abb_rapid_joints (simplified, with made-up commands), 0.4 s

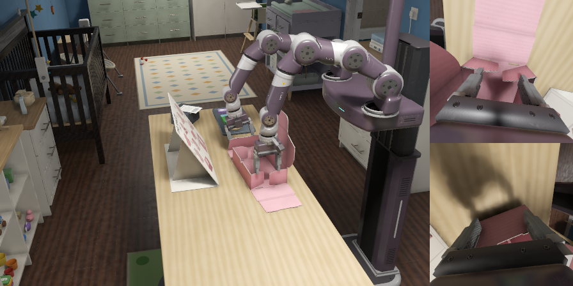R joints 1 73 -5 81 2 44 -92, 490 -191 64, -23 3 -97, -97 1 23, 94. L joints -10 52 15 94 0 18 -75, 460 116 82, 1 0 -100, 100 7 1, 77. Torso joints 846. Base. Camera 874 1510 961, -13 -88 -47, -98 17 -4
T_ROB_R: MoveAbsJ [1.1,73.2,-4.7,80.5,2.4,44.4,-92.3], v10, fine, tool0;
T_ROB_R: g_MoveTo 93.6;
T_ROB_L: MoveAbsJ [-10.3,52.1,15.3,93.9,-0.5,18.2,-75.1], v10, fine, tool0;
T_ROB_L: g_MoveTo 76.6;
Set_torso [845.9];
Set_base [0.0,0.0,0.0];

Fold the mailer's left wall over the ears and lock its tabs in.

T_ROB_R: MoveAbsJ [0.6,73.7,-4.4,80.2,-0.3,42.5,-89.5], v30, fine, tool0;
T_ROB_L: MoveAbsJ [-10.1,53.4,15.4,93.1,0.2,18.3,-76.0], v20, fine, tool0;
T_ROB_L: g_MoveTo 77.1;
Set_base [0.0,-0.1,0.0];
